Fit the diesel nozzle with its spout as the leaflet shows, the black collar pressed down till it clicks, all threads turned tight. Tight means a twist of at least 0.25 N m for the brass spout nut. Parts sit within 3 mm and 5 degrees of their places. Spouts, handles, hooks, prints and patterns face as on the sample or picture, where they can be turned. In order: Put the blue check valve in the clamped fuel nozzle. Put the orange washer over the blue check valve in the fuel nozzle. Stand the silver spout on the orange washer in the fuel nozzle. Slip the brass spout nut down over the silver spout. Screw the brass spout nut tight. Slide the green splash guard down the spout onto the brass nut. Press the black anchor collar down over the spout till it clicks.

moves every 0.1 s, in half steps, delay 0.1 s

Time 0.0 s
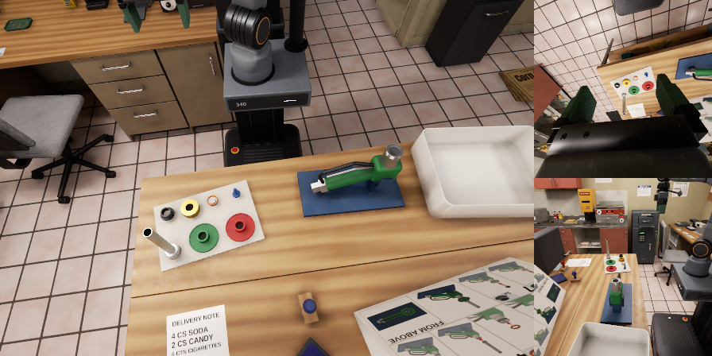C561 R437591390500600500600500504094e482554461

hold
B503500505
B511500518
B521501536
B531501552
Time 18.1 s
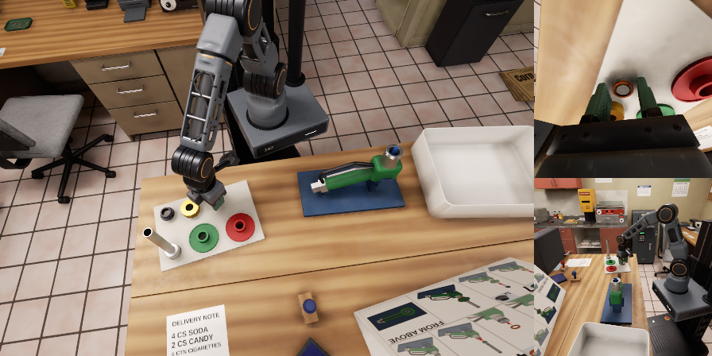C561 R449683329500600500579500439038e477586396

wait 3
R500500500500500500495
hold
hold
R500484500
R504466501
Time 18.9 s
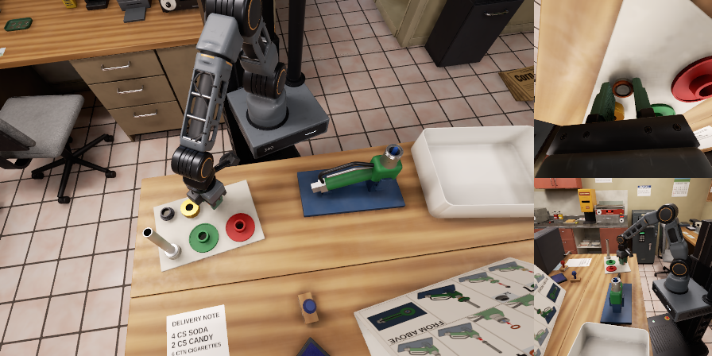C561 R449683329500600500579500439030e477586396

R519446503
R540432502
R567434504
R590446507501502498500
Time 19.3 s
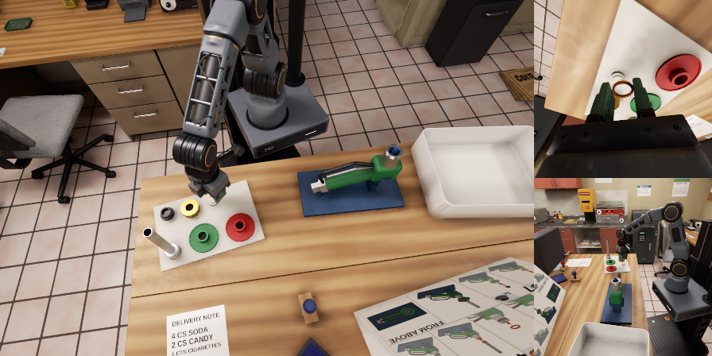C561 R455670330499600500579500439031e480584401

R600454508
R603456507
R604458509500502500500
R604456509
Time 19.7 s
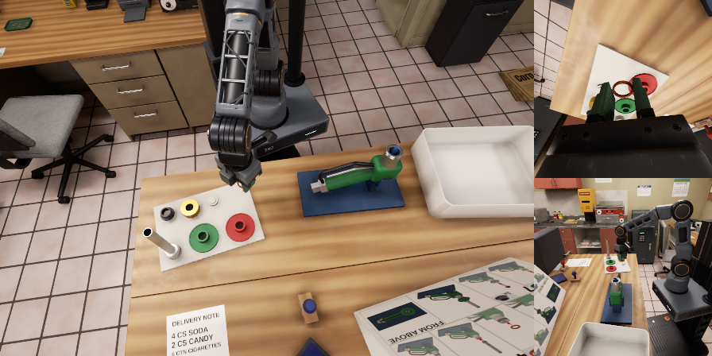C561 R477660331499600500578501438030e487581410

R603456507500502497500
R603456507
R603456507501502498500
R604456506
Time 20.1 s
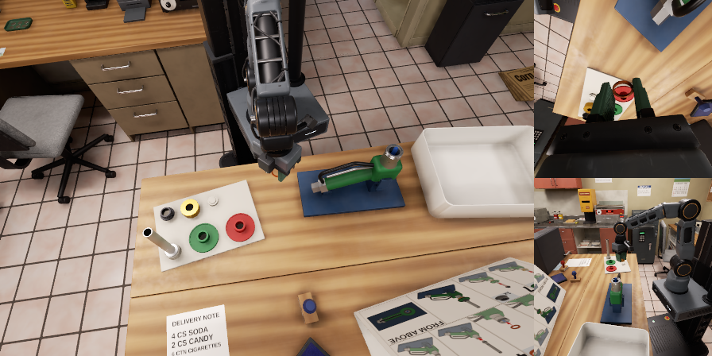C561 R499651333500600500578500437030e490580415

R604456506
R603456507501502498500
R603456507
R606458504500502500500
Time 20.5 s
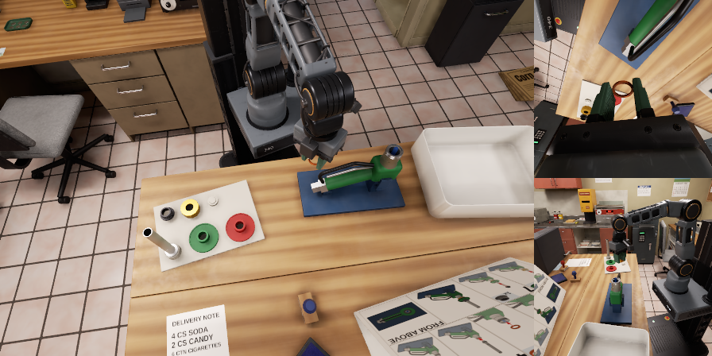C561 R522641335500600500577501436030e492580415

R606462504
R603468505500502497500
R597478505500502497500
R589486506
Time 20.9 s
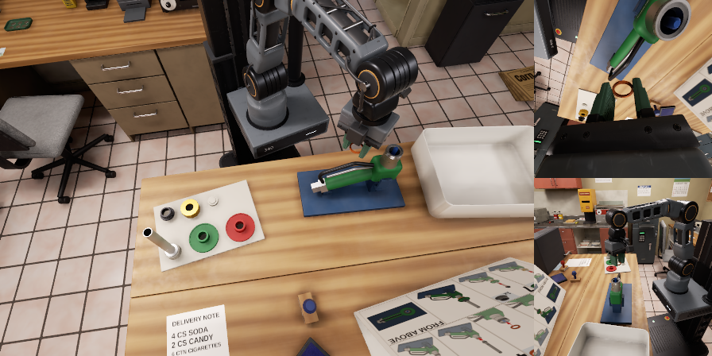C561 R544633336500600500576500435030e498582409

R577494504500502500500
R566500502
R553504502
R540504502
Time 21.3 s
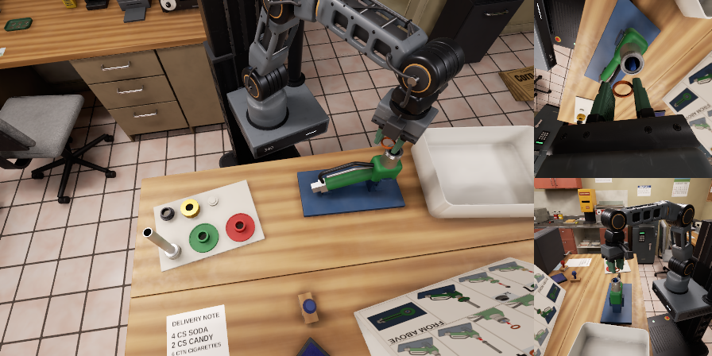C561 R560632337499600500575500434030e505584404

R527504502
R517504501
R507502501
hold
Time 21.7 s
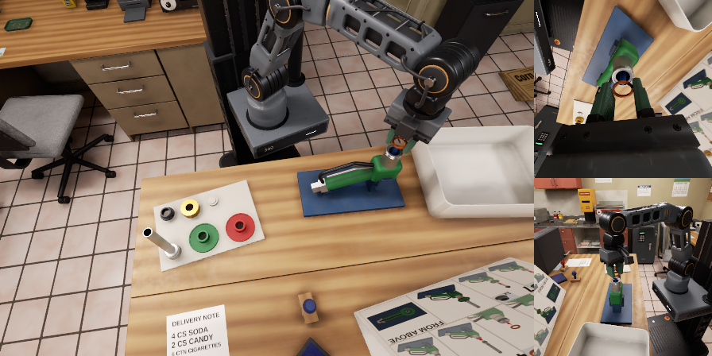C561 R565633337500600500575500434030e509586402

hold
hold
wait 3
R500510500
R500518500
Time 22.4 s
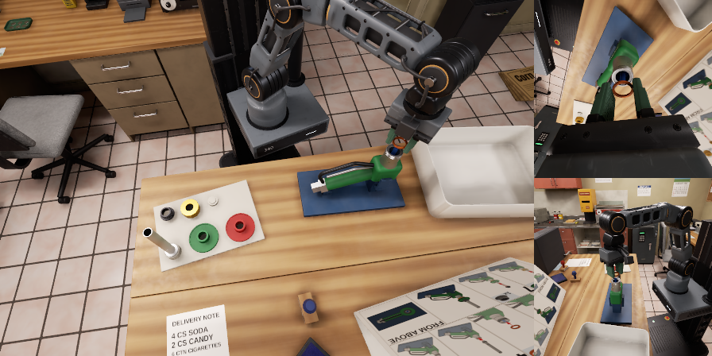C561 R565633337500600500575500434030e509586402

R500522500
R500520500
R500520500
R500516500
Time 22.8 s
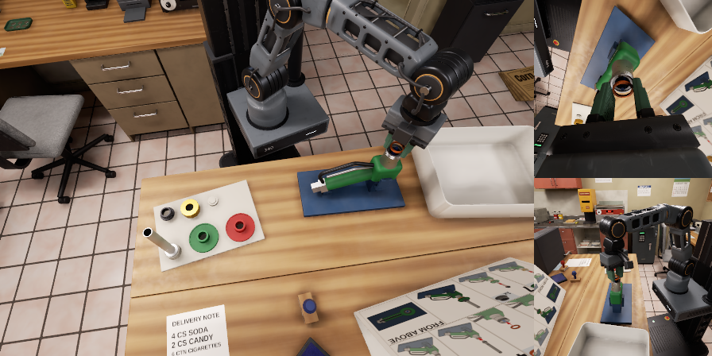C561 R565637338500600500575500434030e509586402

R500512500
R499510502
hold
hold
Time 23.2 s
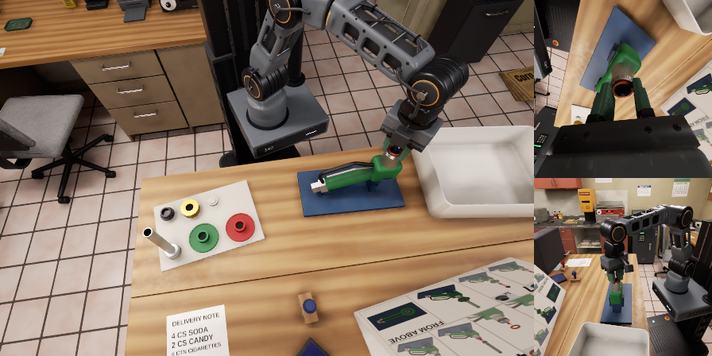C561 R565640338500600500575500434030e509586402

hold
R500500497500500500512
hold
R500500500
hold
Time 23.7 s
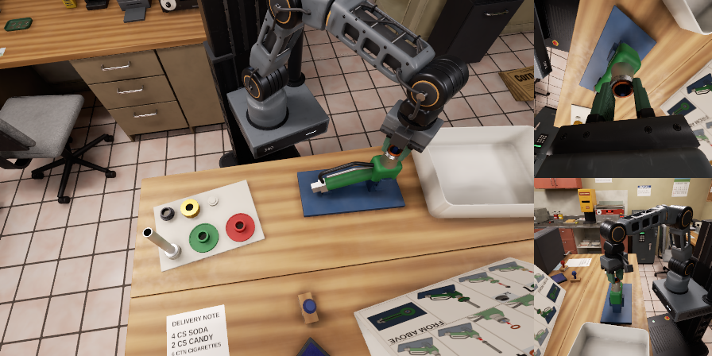C561 R565640337500600500575500434030e509586402

hold
hold
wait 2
R500486500
R496472499501502498500
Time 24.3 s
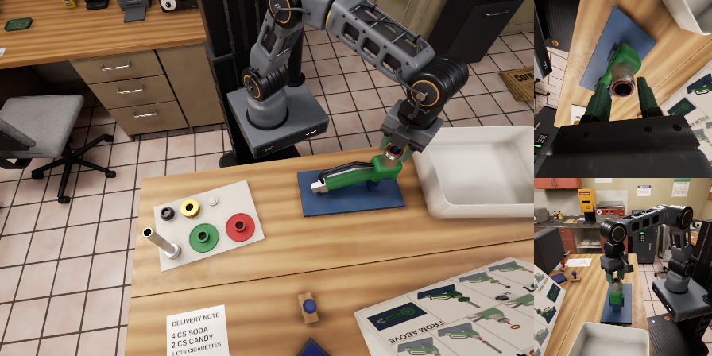C561 R565640338500600500575500434042e509586402

R483458496501506498500
R466452490503510497494
R440466481504518495500
R418486474504524493500
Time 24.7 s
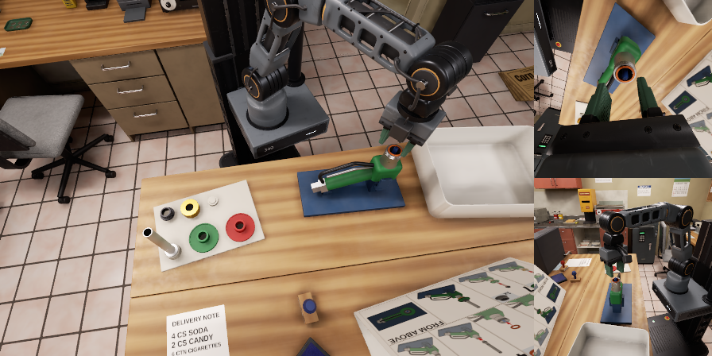C561 R562632337501600501572500431042e507585402

R405500471505528491500
R401506470505530491500
R402508468506530489500
R403506469505528491500
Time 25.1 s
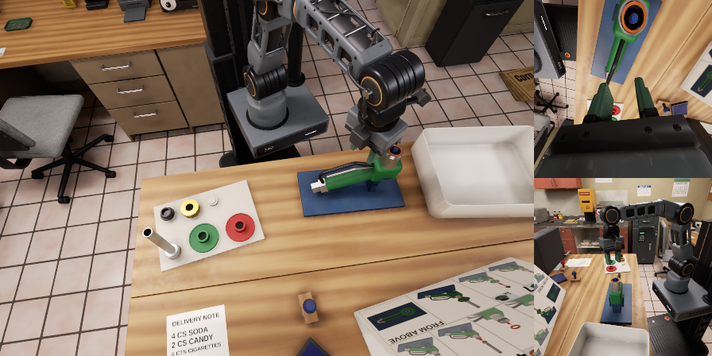C561 R542631330508600503557498418036e499583405

R401506470505528491500
R403504469505530491500
R402506468505530491500
R402506468504530493500
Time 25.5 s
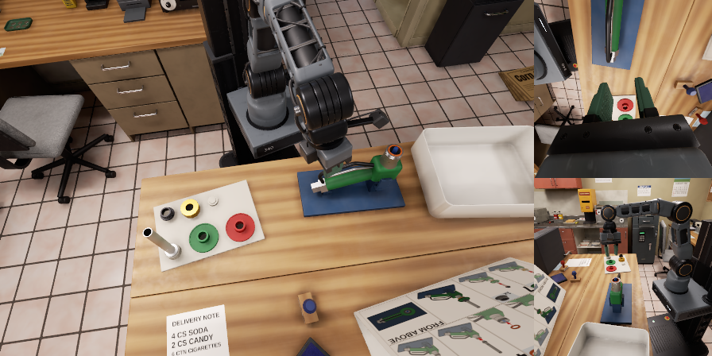C561 R521632324517598505537498407036e493582405

R403506466502530491500
R403506466500530490500
R403506466500528490500
R403504466500528490500
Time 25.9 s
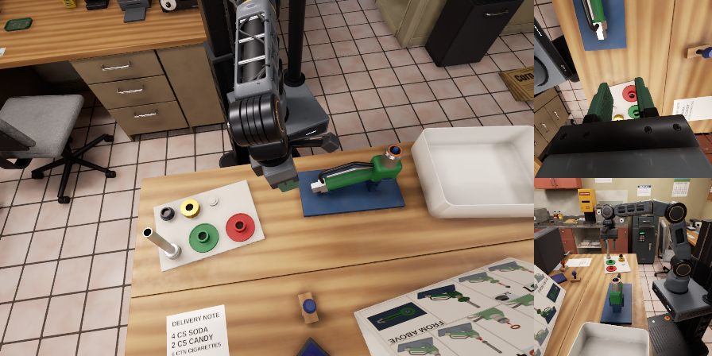C561 R499633316525597502515498401036e488583401

R400506467500530490500
R400506467500530490500
R403504466500528490500
R402506465499528489500
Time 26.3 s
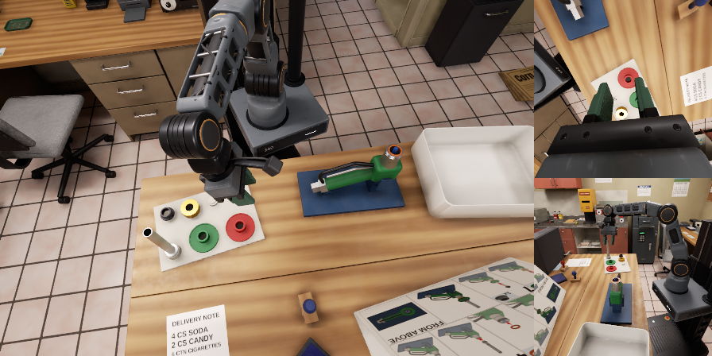C561 R478634309533594496493498400036e482586394

R402506465499530489500
R402506465498530490500
R402508465498530490500
R403510466498530490500
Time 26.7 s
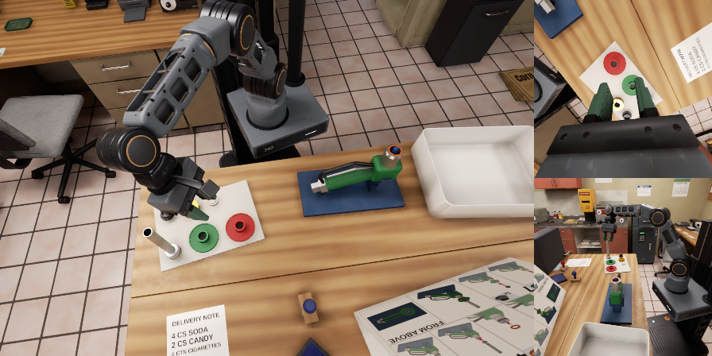C561 R456636302539591488471499404036e472592386

R413510470496526492500
R422510472495524493500
R437508476497520495500
R450508482498514496500
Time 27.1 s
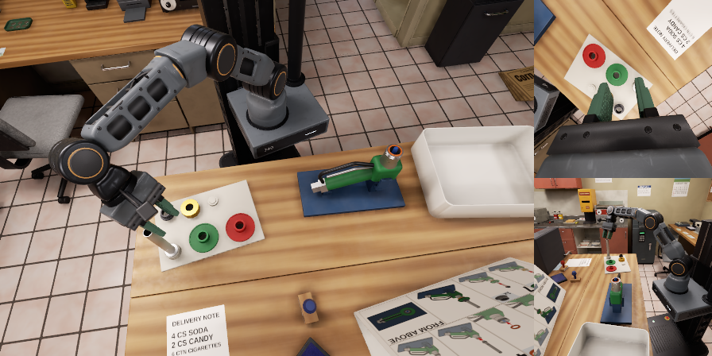C561 R437638295542588477453500412036e461601379

R469506487498510496500
R482502493498506499500
R491500498
hold
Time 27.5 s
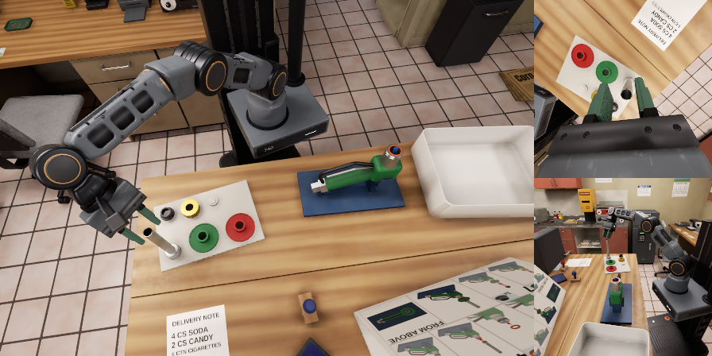C561 R429639292542587473446500416036e455607375

hold
hold
hold
R500514500
R500528497
